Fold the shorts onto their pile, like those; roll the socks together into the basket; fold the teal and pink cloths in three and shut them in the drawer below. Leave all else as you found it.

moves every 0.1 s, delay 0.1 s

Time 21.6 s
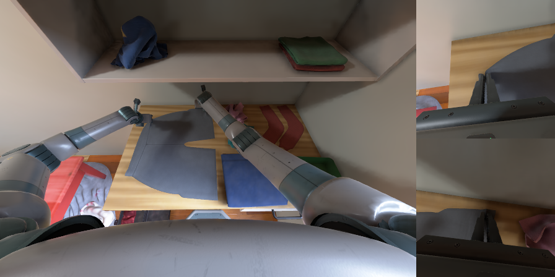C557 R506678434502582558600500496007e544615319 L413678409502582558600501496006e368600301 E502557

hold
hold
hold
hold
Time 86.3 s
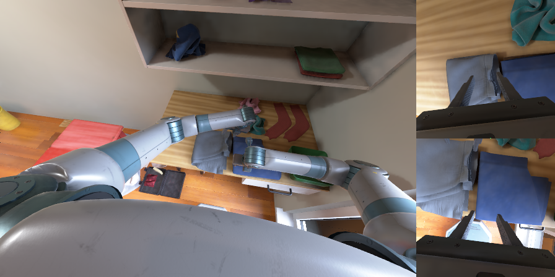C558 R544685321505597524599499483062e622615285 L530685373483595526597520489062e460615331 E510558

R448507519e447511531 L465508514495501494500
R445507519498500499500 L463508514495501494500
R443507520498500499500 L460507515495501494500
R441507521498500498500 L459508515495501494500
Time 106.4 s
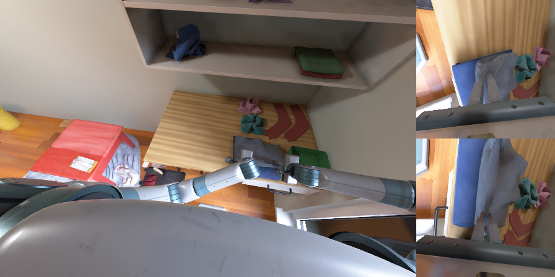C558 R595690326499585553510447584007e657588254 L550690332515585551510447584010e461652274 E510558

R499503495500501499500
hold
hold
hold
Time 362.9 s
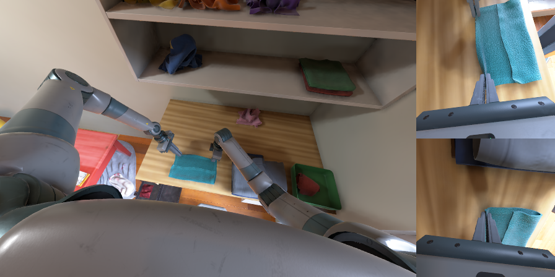C558 R508710338485599497483494402004e566648270 L455709347541590487483494402004e390573338 E510558

R499476482503500499500 L498475482504500499500e485480495
R499476481503500499500 L498475481503501500500e481484491
R499477481503500499500 L498476480503501500500e476489486
R499479480503500499500 L498479480503500500500e470496480
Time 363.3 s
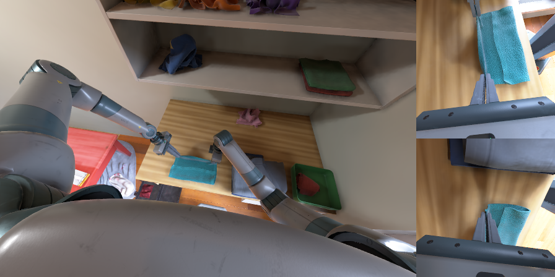C558 R507701333486599502483499402004e568650265 L454700342542591491483499401004e384565336 E510558

R498484479503500499500 L497483479504500499500e465506473
R498488479503500499500 L497488478504500499500e463513468
R498493478504500499500 L497493477505500499500e465520465
R498498478505500499500 L497497478505500499500e468525463
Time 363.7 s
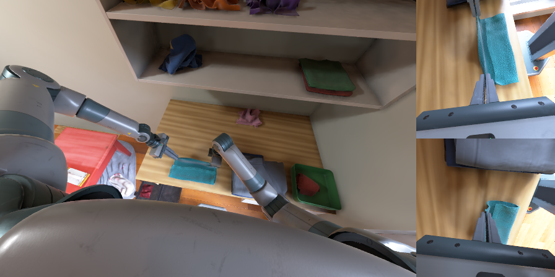C558 R507696327487599505483502402004e569652261 L453695336542590495483502402004e374566328 E510558

R498501478506500499500 L497501478506500499500e471526463
R497503478506500499500 L497502478506500499500e474525463
R497504479506500499500 L497504478506500499500e478525464
R498506479506500499500 L497506479506500499500e481524465
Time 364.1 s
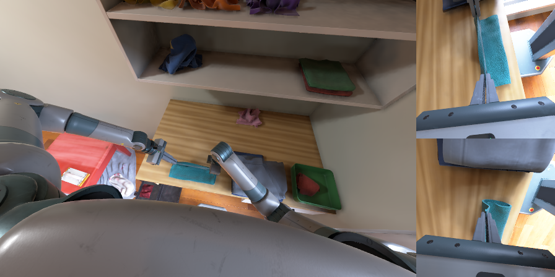C558 R506696319488599511483509402004e571654254 L452695329543590500483508402004e364574316 E510558

R498510479506500498500 L497510480507500499500e484524467
R498512480506500499500 L497512480507500499500e487524468
R498515481506500499500 L497514481507500499500e489523469
R498515482506500499500 L497514482506500499500e491522470
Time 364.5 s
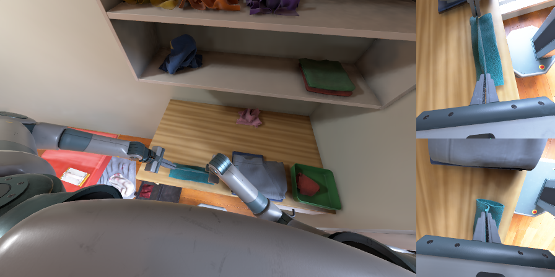C558 R505699313489598517483515403004e573655245 L451698322544590506483515403004e358583304 E510558

R498514484506500499500 L498513484506500499500e493520472
R499511487505500499500 L498511487506500499500e494516476
R500506491504500499500 L498507491e496510484
hold
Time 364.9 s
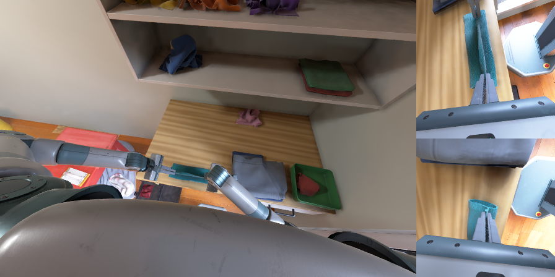C558 R504704307490597524483522404004e575656238 L450703317545588512483522404004e355590295 E510558

R501500498
hold
hold
R501499498500500500510 L500499498501500500510
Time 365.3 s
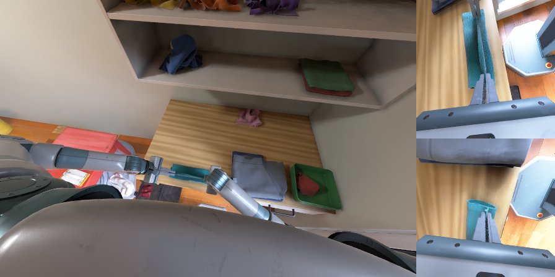C558 R504705306490596526483524404004e575656237 L449704316546588514483524404004e355591293 E510558

R500499496500500500520 L500499496501500500520e498503494
R500499494 L500499495e498504492
R499499493501500500512 L501499493500500501512e497504491
R499499494 L501498494e498504492
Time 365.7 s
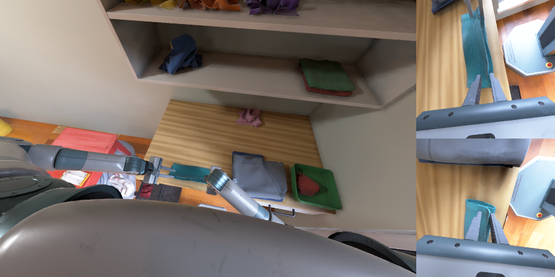C558 R503705305490596525483524404036e575656236 L449704315546588514483524404035e354592290 E510558

R500499495 L500498495
R500496496501499500500 L500496495500499500500
R500493496 L500493497e497500492
R500489497501498499500 L501488496500498500500e495498490
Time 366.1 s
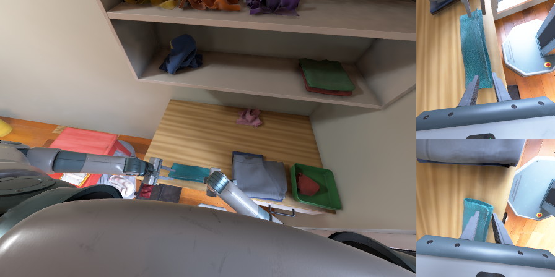C558 R503704304490596526483524404036e575656235 L449703313545588514483524404036e353592289 E510558

R501485497 L500484497500498501500e494497488
R501481498 L500480497e493495489
R502479497501499500500 L500479498500499501500e493495489
R502478498501499500500 L501479498500499500500e493495489
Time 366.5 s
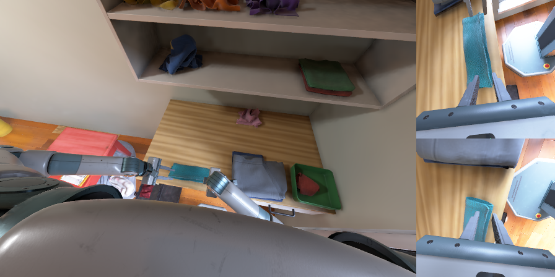C558 R503700303491596527485525404036e575656235 L449699313544589515485524404036e351592285 E510558

R503479499501498499506 L501480499499498500506e494495490
R507481502502494496500 L501482500498497500500e496496492
R511481505504489493500 L503484502498496499500e497497495
R520482510505486490500 L504486506497495499500e498499496
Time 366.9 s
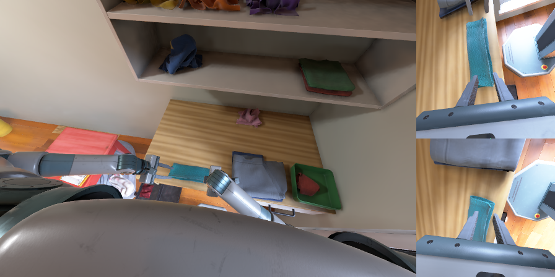C558 R504693303491596528488527404042e575656238 L449692313544589515487523403042e349590282 E510558

R527480515505485489500 L505487509497494498500e499502496
R535480520505485489500 L506486513497494498500e501503497
R541480524505485489500 L507487515497494498500
R546480528505485489500e541483530 L508487518497495498500
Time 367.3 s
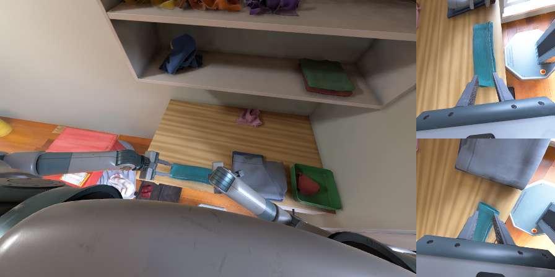C558 R512686308498594533509533406042e582654246 L450688315544588515494519402042e349590280 E510558

R550481531505485489500e545480530 L508488519497495498500
R553482534505485489500e548477528 L509488521497495499500
R554483535506485489500e549474523 L509488521498494499500
R553484535506485490500e550471519 L510489521498494499500
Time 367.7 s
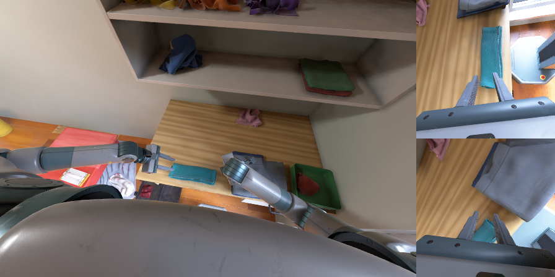C558 R531679320504592540533536413042e601645258 L453683323545588514501515401042e351591283 E510558

R552487534505485490500e549470515 L509490520497494498500
R550489533505485489500e546469512 L510491520497495498500
R547493532505485489500e542470508 L509492519497494498500
R544495531505485489500e538471506 L510493518497494498500
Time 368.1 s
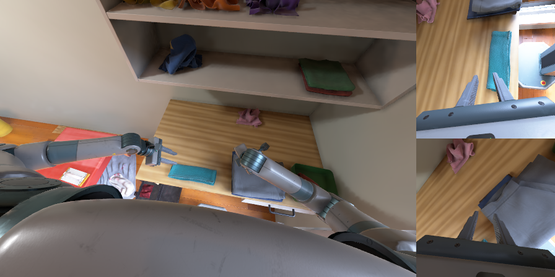C558 R548675333507588547553536423042e618634262 L456680331546588514508511401042e353593287 E510558

R542497530504485490500e535472504 L510494517497494498500
R542498530504485490500e533472503 L511494517497494498500
R542499531504486490500e531471502 L511495517497493499500
R543499532504486490500e529471502 L513494517497493498500
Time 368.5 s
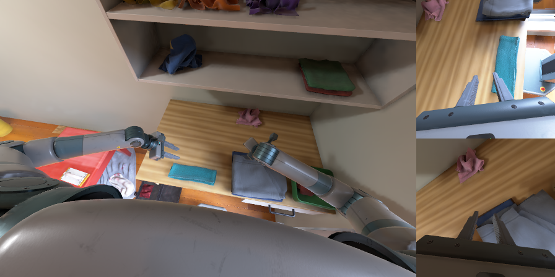C558 R561674342509585552568533434042e627627263 L458678336547587514515508401042e355595290 E510558

R543499533504486490500 L514495518497493498500
R543499533504485490500 L514495517497493498500
R542499533504485490500 L515495517497494498500
R541499532504485490500 L514495517497494498500
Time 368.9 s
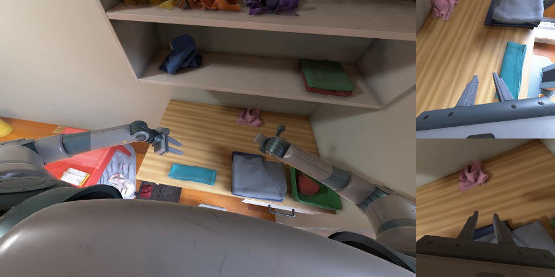C558 R576674354510581557582526449042e636617264 L463677343548587514523503403042e358598293 E510558

R539499532504486490500 L514496516497494498500
R538499531504486490500e515478504 L514496516497493498500
R535499529503485490500 L514496515498493498500e515516507
R533499527503485489500 L513496514497493499500e516522501
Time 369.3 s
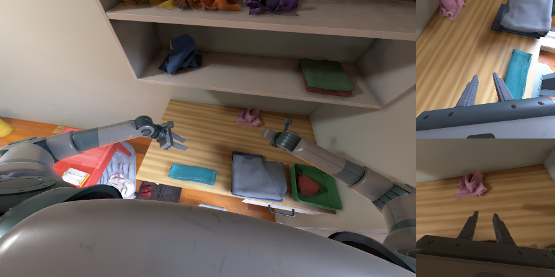C558 R589674366509577563592517465042e642610264 L468676349549586515531499405042e362602297 E510558

R530499524504485490500 L512496512497493498500e518528496
R527498521504486490500 L510497511497493498500e519530492
R523498518504486490500 L508497509498494498500e518529491
R514498512 L505498505498496499500e513521493
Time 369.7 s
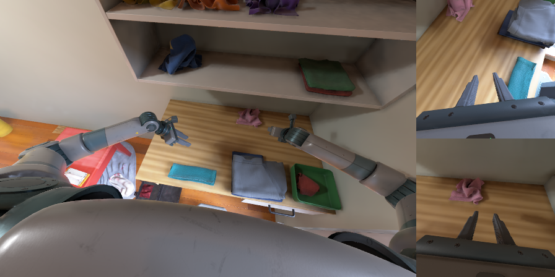C558 R600675375507574567598506483042e646603264 L472674354550585515539494408042e368610296 E510558

R507499505501495496500
L500500500500499500500
R500499499
hold
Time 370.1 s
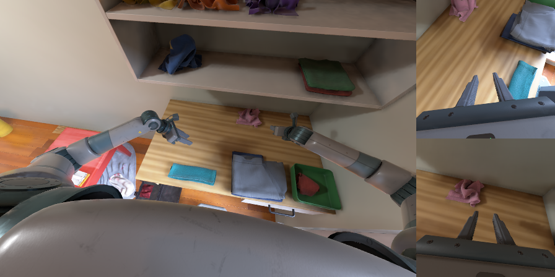C558 R604674378505572569600500492042e647601265 L473674355550585516542492409042e371615294 E510558

hold
hold
R499499499 L499499499
R498499499 L498499499
hold
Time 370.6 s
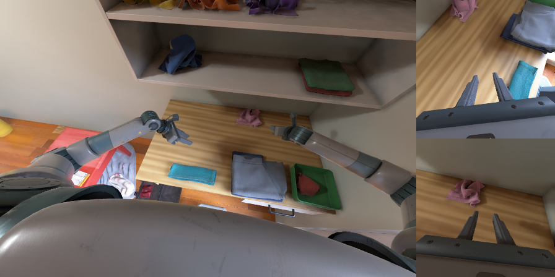C558 R604674379506572569600500492042e647601265 L473674355550585516542492410042e371615294 E510558

hold
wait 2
L502499499
L507498498500501498500
L514496496499502495500e505502505
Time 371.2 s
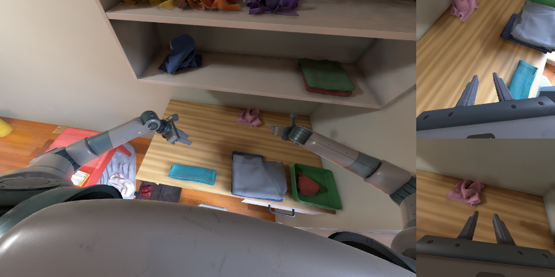C558 R603674379506572569600500492042e647601265 L473674355550585516542492410042e370615294 E510558

L523494494499504492500e506502506
L531492492498505490500e508502509
L539489491498506487500e511504510
L546485490498507484500e513505511
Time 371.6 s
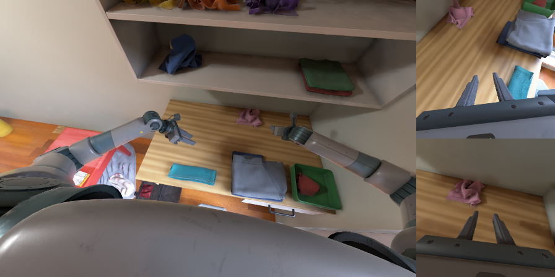C558 R603674379506572569600500492042e647601265 L480673354557581513538488408042e372616295 E510558

L552480490498507481500e516506513
L556476491498506479500e518506515
L558471493498505477500e520506516
L560467496498503476500e522506518
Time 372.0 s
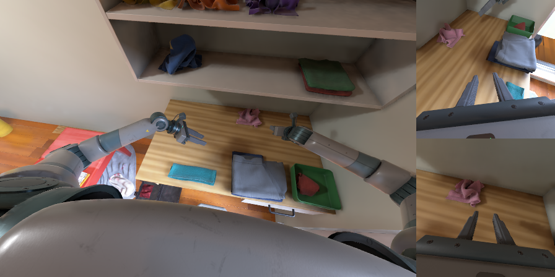C558 R603674379506572569600500492042e647601265 L497667351573568506527479406042e377617300 E510558

L560463500498502475500e524505519
L559461506498499475500e526505521
L556460513498496475500e527503522
L552461519498493477500e528503522
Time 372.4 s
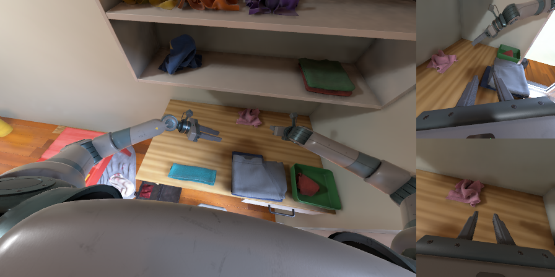C558 R603674379506572569600500492042e647601265 L518655351590544502517470406042e385619306 E510558

L548465526498490479500e530501523
L543470532497487482500e531501522
L539478538497484486500e532499523
L534487542497482490500e533498523
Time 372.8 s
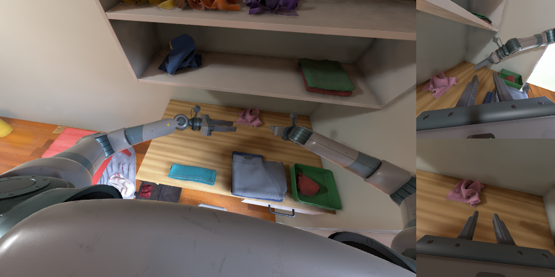C558 R603674378506572569600500492042e647601265 L536643360597519511518464409042e394619314 E510558

L529497546497480494500e534496523
L523507547496479498500e534494523
L517517547496479503500e533491523
L511526545495479508500e533490523
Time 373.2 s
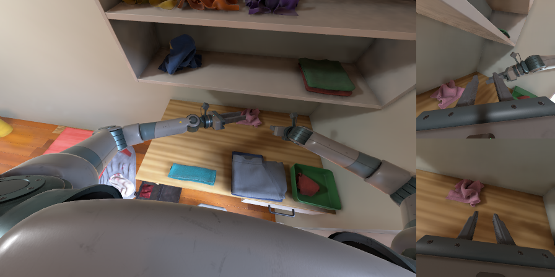C558 R603674378506572569600500492042e647601265 L547641375594511532534458416042e405618322 E510558

L506533541495479512500e532488522
L500539536495480516500e532487521
L495542531495482518500e531486520
L490543526495484520500e530485518
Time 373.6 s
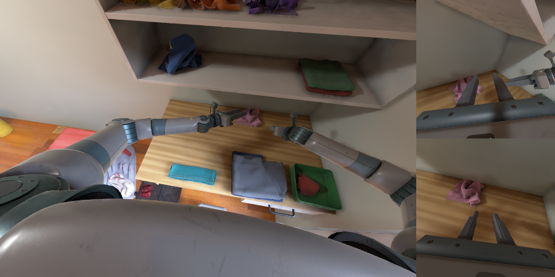C558 R603674378506572569600500492042e647601265 L550651391581524553558459430042e416615329 E510558

L486542521495486521500e529485517
L483540516495488522500e527485516
L480538512495490522500e525486515
L479533508495491521500e523486513
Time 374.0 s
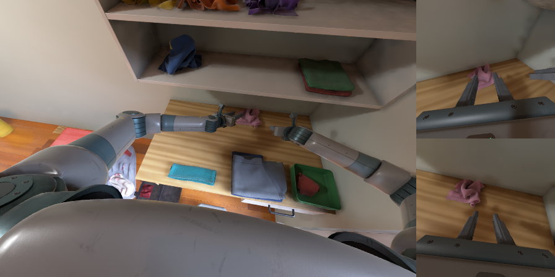C558 R603675378506572569600500492042e647601265 L546667399563545564578472444042e425610334 E510558

L478529505495492520500e521487511
L479523502496494518500
L481519501496495516500
L484515500497496513500
